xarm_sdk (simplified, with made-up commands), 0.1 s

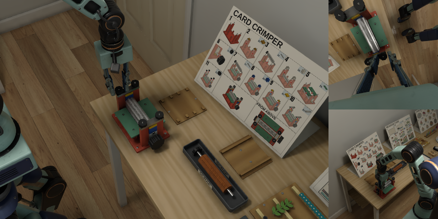R 422 19 144, 1 0 -100, -98 18 -1, 33. Base. Camera 63 -766 1104, 35 51 -78, 83 -56 1
arm.set_servo_cartesian([422.0, 18.9, 143.7, -179.5, 0.3, -100.1])
arm.set_gripper_position(201)
base.move(0.0, 0.0, 0.0)

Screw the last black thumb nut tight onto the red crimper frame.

arm.set_servo_cartesian([422.0, 18.9, 143.7, -179.5, 0.3, -71.1])
base.move(0.1, -0.1, 0.0)
